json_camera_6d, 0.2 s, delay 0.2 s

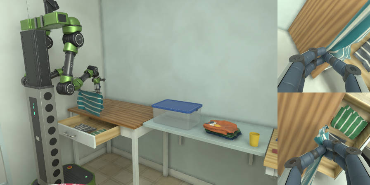R -377 -5 1903, 10 95 28, -11 29 -95, 0, tips 0 -4 142, 12 7 146, -12 7 145. L -617 -31 2066, 43 63 65, 10 68 -73, 0, tips 0 6 145, 12 -4 146, -12 -4 147. Base. Camera 1400, -2 -98 -20
{"right": {"position": [-0.377, -0.005, 1.903], "rotation": [0.989, -0.060, -0.135, -0.112, 0.294, -0.949], "gripper": 0.000, "thumb": [0.000, -0.004, 0.142], "index": [0.012, 0.007, 0.146], "middle": [-0.012, 0.007, 0.145]}, "left": {"position": [-0.617, -0.031, 2.066], "rotation": [0.900, -0.371, -0.230, 0.096, 0.682, -0.725], "gripper": 0.000, "thumb": [0.000, 0.006, 0.145], "index": [0.012, -0.004, 0.146], "middle": [-0.012, -0.004, 0.147]}, "base": [0.000, 0.000, 0.000]}

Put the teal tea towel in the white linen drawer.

{"right": {"position": [-0.377, 0.022, 1.889], "rotation": [0.986, -0.036, -0.164, -0.149, 0.266, -0.952], "gripper": 0.000, "thumb": [0.000, 0.013, 0.131], "index": [0.012, -0.011, 0.136], "middle": [-0.012, -0.009, 0.137]}, "left": {"position": [-0.609, -0.008, 2.069], "rotation": [0.913, -0.318, -0.257, 0.032, 0.683, -0.730], "gripper": 0.000, "thumb": [0.000, -0.021, 0.129], "index": [0.012, 0.017, 0.135], "middle": [-0.012, 0.017, 0.135]}, "base": [0.000, 0.000, 0.000]}
